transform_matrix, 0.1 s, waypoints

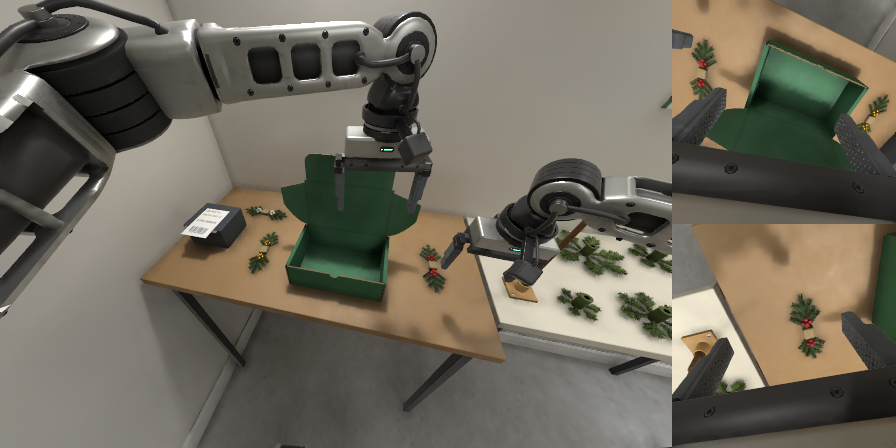R 409 -258 139, 16 3 -99, 16 99 6, 110. L 437 -46 269, 0 0 -100, 0 100 0, 110. Base. Head 3 42. Camera 124 5 500, 74 4 -67, 6 -100 0
right matrix: -0.974 0.160 0.158 0.409 0.167 0.986 0.031 -0.258 -0.151 0.057 -0.987 0.139; gripper: 0.110
left matrix: -1.000 0.000 0.000 0.437 0.000 1.000 0.000 -0.046 0.000 0.000 -1.000 0.269; gripper: 0.110
base: 0.000 0.000 0.000
head: 0.057 0.731

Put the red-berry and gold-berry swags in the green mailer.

right matrix: -0.970 0.127 0.209 0.417 0.127 0.992 -0.012 -0.238 -0.208 0.015 -0.978 0.132
left matrix: -1.000 0.000 0.000 0.437 0.000 1.000 0.000 -0.046 0.000 0.000 -1.000 0.268
head: 0.054 0.731
